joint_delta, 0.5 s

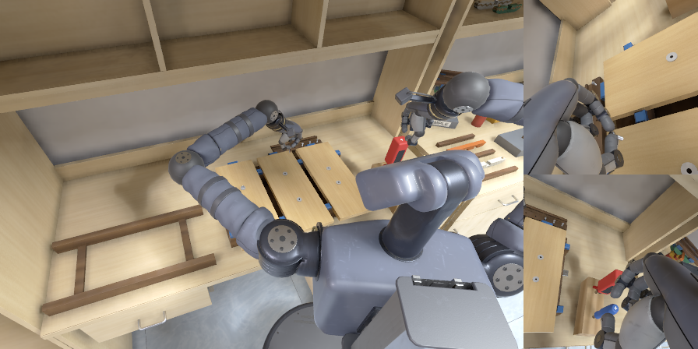R joints 145 35 -87 116 -70 95 -98, 360 -81 1135, 0 0 -100, 100 0 0, 10, tips 18 29 106, 18 65 108, 6 43 74, -10 40 66, -22 39 59. L joints 98 56 -91 98 100 -58 -8, 568 203 893, 1 0 -100, -65 76 0, 0, tips 17 -35 107, 19 -54 109, 6 -44 69, -10 -41 61, -21 -40 55. Torso joints 532. Base. Camera -271 243 1624, 69 5 -72, 8 -100 1

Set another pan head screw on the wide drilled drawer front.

R500500499500499500500499t500500500i500500500m500500500r500500500l501500500 L450592535601581472325501t500497499i500503499m500500500r500500500l500500500 B500500500
